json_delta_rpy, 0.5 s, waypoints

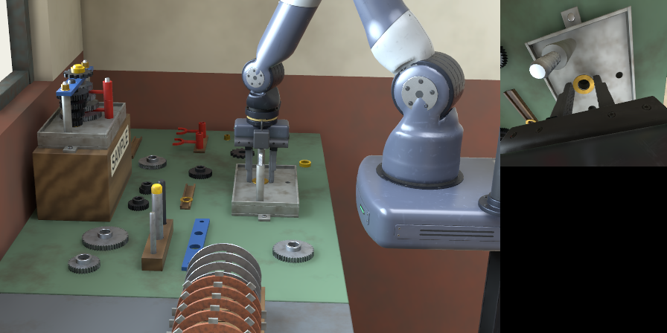R 364 -146 36, 0 -1 -100, -100 0 0, 35. Camera 368 1437 669, 1 -93 -36, -100 -2 2

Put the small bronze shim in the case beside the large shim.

{"arm": {"position": {"x": 0.1, "y": 0.0, "z": -0.1}, "rotation": {"roll": 0.1, "pitch": -0.1, "yaw": 0.0}, "grip": 0.41}}
